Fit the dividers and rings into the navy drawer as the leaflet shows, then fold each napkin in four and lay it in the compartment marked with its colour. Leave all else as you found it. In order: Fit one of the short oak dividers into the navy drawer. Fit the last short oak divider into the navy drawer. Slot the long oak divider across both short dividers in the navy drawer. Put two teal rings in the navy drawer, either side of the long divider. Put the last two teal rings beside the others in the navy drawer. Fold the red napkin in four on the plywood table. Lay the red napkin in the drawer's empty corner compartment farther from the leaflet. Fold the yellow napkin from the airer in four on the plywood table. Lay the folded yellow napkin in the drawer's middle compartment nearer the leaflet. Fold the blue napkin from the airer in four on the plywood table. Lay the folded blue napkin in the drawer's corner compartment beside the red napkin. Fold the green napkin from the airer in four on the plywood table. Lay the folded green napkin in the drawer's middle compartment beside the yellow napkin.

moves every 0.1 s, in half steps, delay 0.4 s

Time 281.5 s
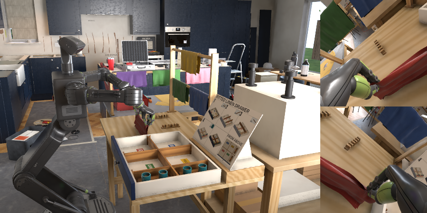C516 R483652673496600499595504531000t515537625i524547625m506549625r490542556l478542551e468585591 L465652727496600499405496468000t513465625i523453624m506452625r490457556l478458551e394590778

R527526506499500506500e505502518 L525526508497500505500
R525524508497500507500e505500518 L526524510497500505500
R525524508497500507500 L526522512499500506500
R525524508499500506500 L526524510499500506500e520502483
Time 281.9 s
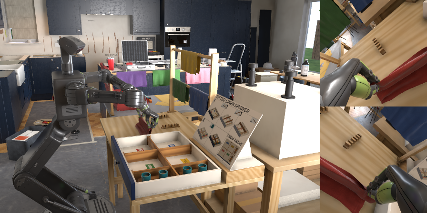C516 R488657674492600497595508531000t515537625i524547625m506549625r490542556l478542551e468588593 L470656728492600498405492469000t513465625i523453624m506452625r490457556l478458551e397592775

R527524508499500506500 L526524510497500507500
R527524508499500506500 L526524512497500507500
R525524508497500507500 L526526510499502506500
R525522508497500507500 L526522510499500506500
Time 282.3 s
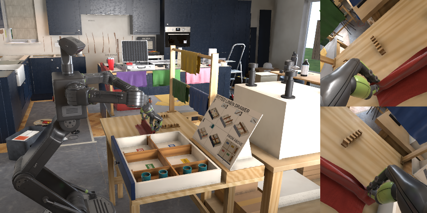C516 R494663676486599496594514531000t515537625i524547625m506549625r490542556l478542551e469589597 L476662730486599496406486469000t513465625i523453624m506452625r490457556l478458551e401594772

R525520508499500506500 L524518511497500507500
R521516507499500506500 L521516509497500505500
R517512506499500504500 L518514510499500504500
R515510504499500504500 L515510508
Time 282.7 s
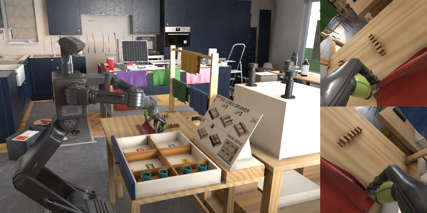C516 R499667678482598494593519531000t515538625i524547625m506549625r490542556l478542551e470592602 L481667732482598494407481469000t513465625i523453624m506452625r490457556l478458551e405597768

R508508503 L509506505500500502500
hold
hold
hold
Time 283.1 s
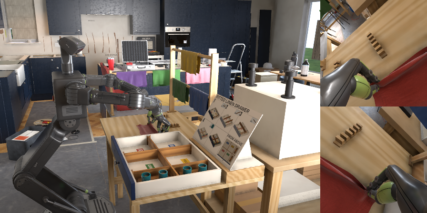C516 R503670680478597493592524531000t515538625i524547625m506549625r490542556l478542551e470594605 L486670733477597492408476469000t513465625i523453624m506452625r490457556l478458551e408599765

R502498500t504532484i495488494m499488492 L500498502t505469486i496512494m499513492r500500501l500500501
R504496499t502514494i499502500m500502498r500498502l500499501 L503498504t503486494i500498499m500498497r500501502l500500503
R504494501t500491499i501519502m501516500r500498507l501498506 L505496503t502506499i501481501m501481501r500502505l501502506
R506494501t500482500i500521501m501520501r500498509l501498505 L507496503t502515501i501478501m501478501r500503508l501502507
R508496503t499478501i500520499m500521501l500499503 L508494503t500520502i500482500m500479501
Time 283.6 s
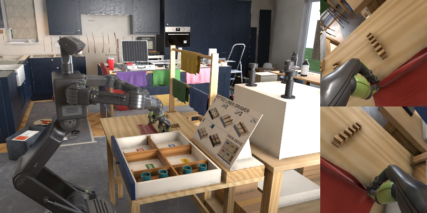C516 R504671680477597493592524531000t515538625i524548625m506549625r490542556l478542551e470594606 L487670734477597493408476469000t513465625i523453625m506452625r490457556l478458551e408599764

R509496505t500488501i499510499m500511501r500501503l500500502 L510496501t500512501i500489500m500491500r500501505l500501503
R509496505t500497500m500504500r500500501 L510496503t500503500i500496500m500498500
R511496505m500499500r500500501 L511496505
R513496504m500499500l500500502 L513496504
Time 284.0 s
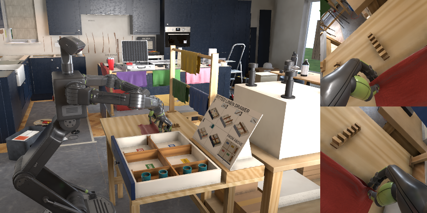C516 R506670680477597492592524531023t515528624i524566627m506566625r490540564l479539556e470594607 L488669735477597493408476469024t515472624i524434626m507432626r490460563l479460557e409599764

R513496504500500498500 L514494502500500498500
R509490505501500494500 L510490503501500494500
R507482503503500490500 L506482501503500490500
R502472500504500487500 L500472502504500487500
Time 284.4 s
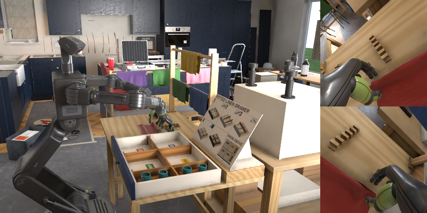C516 R509669681477597493592524531037t515521624i524573626m506573625r490540566l478539558e470594608 L490668735477597493408476469037t515479625i524427626m506427626r490460566l478461559e410599762

R498466498504500487500 L496466501504500487500e488478518
R492462497505500489500 L492462497505500489500e488472518
R487464496505500489500e501472482 L487464496503500490500
R487478496e500480488 L489478495
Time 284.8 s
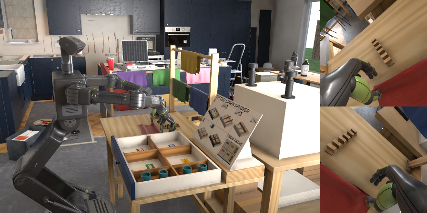C516 R511666682482598494593519531036t515521624i524573626m506572625r490540566l478539559e470592607 L493665736482598494407481469036t515479625i524427626m506427626r490460566l478461559e409597763

hold
hold
R500502500
hold
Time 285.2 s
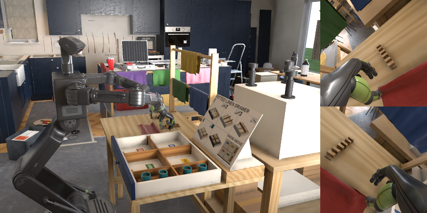C516 R509658681490599497594510532036t515521624i524573626m506572625r490540566l478539559e470588603 L492657736490599496406489469036t515479625i524427626m506427626r490460566l478461559e407592767

hold
R498500500 L496502501
L496502501502500500500
R498500500
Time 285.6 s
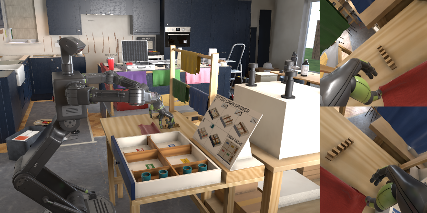C516 R509658681490599497594511532036t515521624i524573626m506572625r490540566l478539559e470588603 L492657735490599496406489469036t515479625i524427626m506427626r490460566l478461559e407592767

hold
R498500500
hold
R498500500500498498500t500499500m500501500 L498500498500504498500t500501500i500499500m500499500
R498500502500492498500 L493500493500508498500
R497498507502486498500 L488500490500514498500
R495498509502480498500 L484498486500520498500
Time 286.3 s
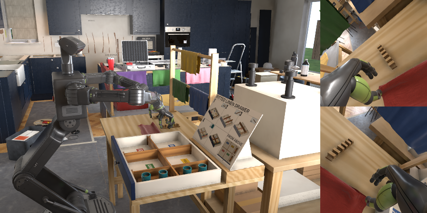C516 R509658682490599497594511532036t515521624i524573626m506572625r490540566l478539559e470588603 L491657736490599497406489469036t515479625i524427626m506427626r490460566l478461559e407592767

R493498511502474498500 L481498482499526496500
R494496513502470498500 L477498479499530496500
R494496515504468497500 L477498477499532496500
R494496515504466497500 L476498475497534496500
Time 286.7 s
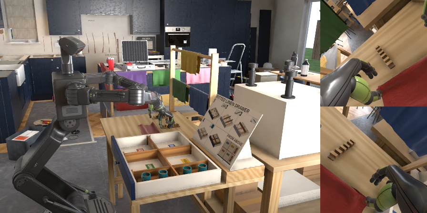C516 R509657683491600497592509539038t515520624i524573626m506573625r490540566l478539559e470588603 L490657734491600498403491476038t515479625i524426626m506426626r490460566l478461559e405593769

R494498513504466497500 L474498475497534496500
R494496515503466495500 L474498475499534496500e486496512
R492496515503466495500 L477496477499534496500e486490512
R492496515504466497500 L477496477499534496500
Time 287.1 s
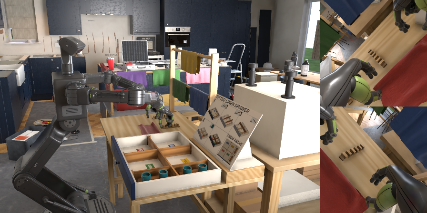C516 R508656686494600497581507558038t515520624i524573626m506573625r490540566l478539559e470588601 L486656730493600499400493499038t515480625i524426626m506426626r490460566l478461559e401593772

R494498513504466497500e500502500 L475500477499534496500
R494494515503466495500 L476498475499534494500
R492496515503466495500 L476500475499534496500
R490502516502466498500 L480502477497534496500
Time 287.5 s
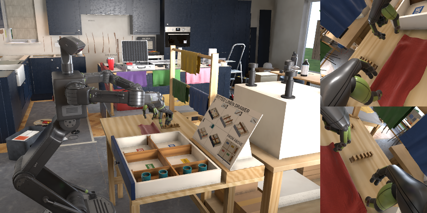C516 R507655689497600498563504577038t515520624i524573626m506573625r490540566l478539559e470590601 L481656725496600500403496524038t515480625i524426626m506426626r490460566l478461559e398592775

R490506518502468500500 L484506474498534498500
R485514520502468500500 L488510473500534498500
R483516521502470500500 L492514471500534500500
R480518519500470500500 L494518471500534500500
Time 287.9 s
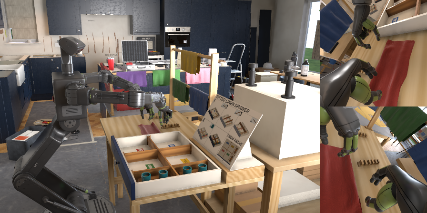C516 R506654693500600500539500592038t515520624i524573626m506573625r490540566l478539559e470591602 L476655719500600500414500551038t515480625i524426626m506426626r490460566l478461559e396593776

R482518519500470500500 L494518471498534500500
R481520521502470500500 L494518471498534498500e518514483
R481520521502470500500 L494516473500534498500e520514481
R481518521502470498500 L494516473500536498500
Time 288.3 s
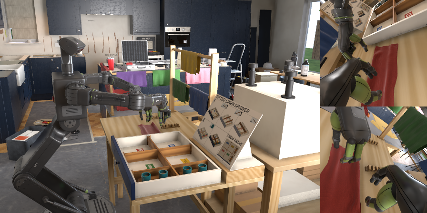C516 R503657697500600501520499598038t515520624i524573626m506573625r490540566l478539559e470596606 L474657714500600500427500569038t515480625i524426626m506426626r490460566l478461559e398596774

R483518521500472498500 L492518473500534500500
R484518518500474500500 L494516475500530500500
R486516516500478500500 L497516478500526500500
R488516512500484500500 L500516484500520500500
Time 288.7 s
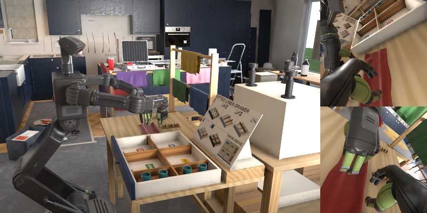C516 R499661701500600501498499600038t515520624i524573626m506573625r490540566l478539559e469602612 L473661708501600499447501585038t515480625i524426626m506426626r490460566l478461559e401601771

R489514510500488500500 L500516488500514500500
R491514507500490500500 L501514490500512498500
R494510503500494500500 L499510494
R496506501 L500506498500504500500
